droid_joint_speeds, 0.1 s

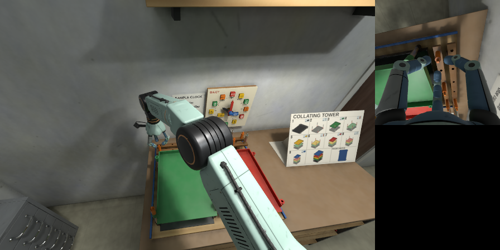R joints -26 49 50 -4 73 67, 584 284 152, 0 0 -100, 76 -65 0, 32, tips 0 -24 147, 21 12 146, -21 12 146. Torso joints 253. Base. Head -8 40. Camera 58 199 710, 75 -10 -65, -13 -99 0

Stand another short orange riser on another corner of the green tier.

[0.01, 0.04, 0.05, 0.00, -0.09, 0.00, 0.79, 0.000, 0.030, 0.000, -0.021, -0.010, 0.005, 0.016, -0.010, 0.005, 0.000, 0.000, 0.000, 0.00, 0.00, 0.00]
